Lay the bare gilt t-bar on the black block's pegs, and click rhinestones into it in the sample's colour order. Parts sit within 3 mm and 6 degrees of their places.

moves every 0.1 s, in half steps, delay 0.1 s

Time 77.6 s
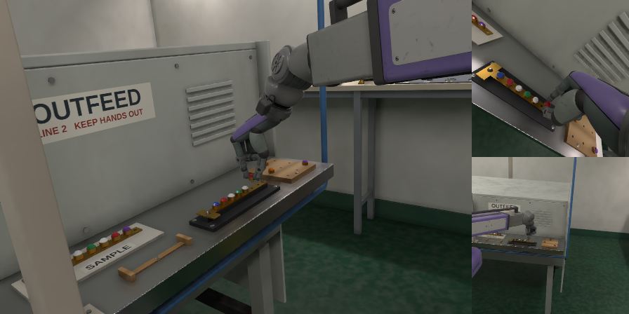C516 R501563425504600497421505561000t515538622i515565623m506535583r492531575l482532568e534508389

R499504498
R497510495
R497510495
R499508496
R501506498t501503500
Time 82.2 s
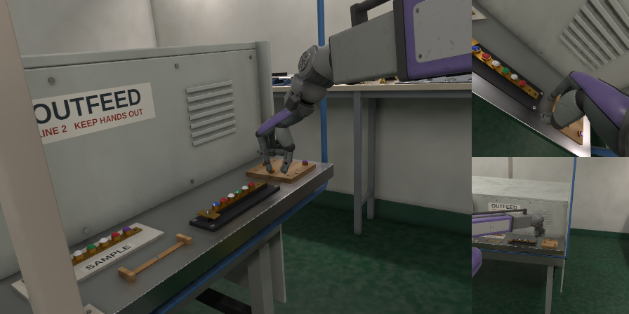C516 R516564439503600497421504561007t515529622i515567623m506536586r491531578l482532570e545509400

R565502582
R559502574
R549502563
R538504550
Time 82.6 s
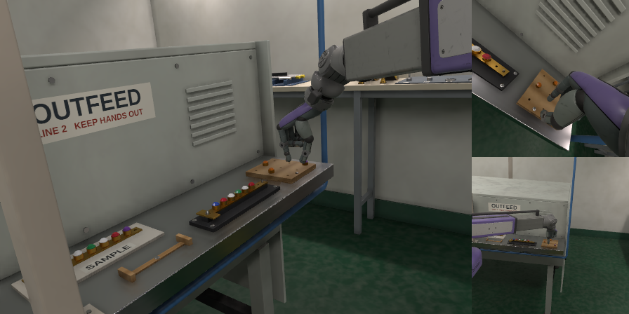C516 R530565457503600497421504561007t515529622i515567623m506536586r491531578l482532570e557510420

R529504537
R518508524
R511512513
R505514504
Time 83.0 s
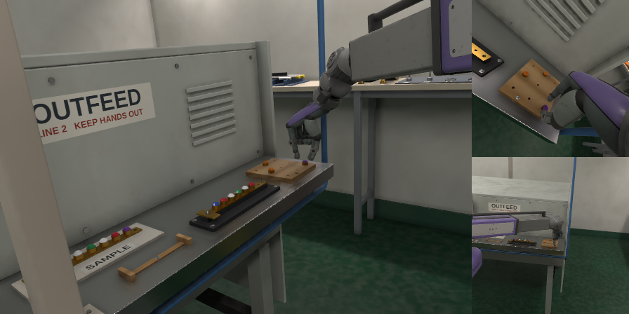C516 R534567463503600497421504561007t515529622i515567623m506536586r491531578l482532570e560512425

R502514501
hold
hold
hold
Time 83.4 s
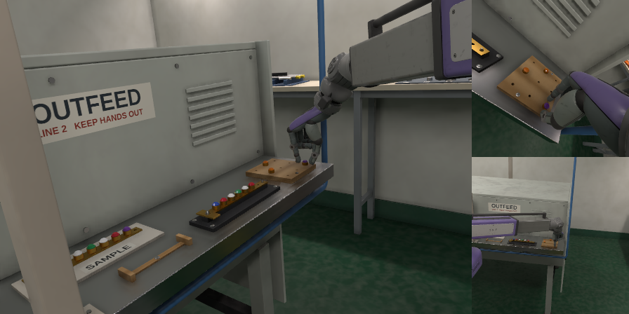C516 R535569463503600497421504561007t515529622i515567623m506536586r491531578l482532570e561514426

R503500497t500505499i500499500
R505500495t500506500i500498500
R505500495t500506500i500497500
Rt500504500i501497500
Rt500504500i501496500
